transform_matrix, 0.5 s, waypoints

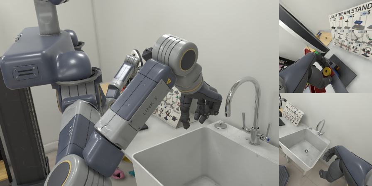R 348 -331 494, -7 16 -98, 91 42 0, 35, tips 15 22 124, 23 71 126, 7 72 126, -10 41 66, -21 39 60. L 413 587 242, -4 -1 -100, -13 -99 1, 33, tips 15 -23 124, 24 -71 125, 7 -71 125, -10 -40 64, -21 -39 57. Base. Camera 61 -929 828, 23 91 -36, 96 -27 -8
right matrix: -0.415 0.907 -0.070 0.348 0.893 0.420 0.158 -0.331 0.173 0.003 -0.985 0.494; gripper: 0.035; thumb: 0.015 0.022 0.124; index: 0.023 0.071 0.126; middle: 0.007 0.072 0.126; ring: -0.010 0.041 0.066; little: -0.021 0.039 0.060
left matrix: 0.990 -0.131 -0.043 0.413 -0.131 -0.991 -0.009 0.587 -0.042 0.014 -0.999 0.242; gripper: 0.033; thumb: 0.015 -0.023 0.124; index: 0.024 -0.071 0.125; middle: 0.007 -0.071 0.125; ring: -0.010 -0.040 0.064; little: -0.021 -0.039 0.057
base: 0.000 0.000 0.000

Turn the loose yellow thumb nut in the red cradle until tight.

right matrix: -0.415 0.907 -0.071 0.348 0.893 0.421 0.158 -0.330 0.173 0.002 -0.985 0.494; index: 0.024 0.072 0.126; ring: -0.010 0.041 0.065
left matrix: 0.841 0.539 -0.040 0.413 0.538 -0.842 -0.030 0.587 -0.050 0.004 -0.999 0.242; gripper: 0.022; thumb: 0.015 -0.032 0.124; index: 0.024 -0.066 0.125; middle: 0.007 -0.066 0.124; ring: -0.010 -0.040 0.065; little: -0.021 -0.040 0.058
